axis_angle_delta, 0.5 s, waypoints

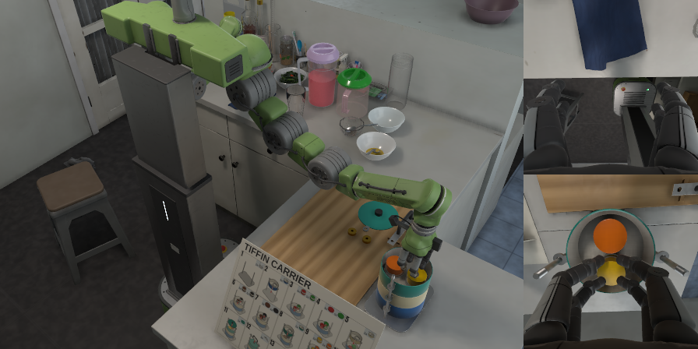R 47 -796 171, 0 1 -100, 100 1 0, 16, tips 18 -16 148, 18 16 148, -18 17 148, -18 -16 147. L 459 263 151, 0 0 -100, 0 -100 0, 126, tips 18 74 147, 18 -74 147, -18 -74 147, -18 74 147. Base. Camera -818 -1088 1253, 54 52 -66, 66 -75 -5

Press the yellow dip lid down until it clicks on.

right position: 0.1 -1.5 -2.4; rotation: -1.00 -0.04 -0.08 0.6; gripper: 1.3; thumb: 0.0 0.1 0.0; index: 0.0 -0.1 0.0; middle: 0.0 -0.2 -0.1; ring: 0.0 0.1 0.0
left position: 0.0 0.1 0.0
base: 0.0 0.0 0.0
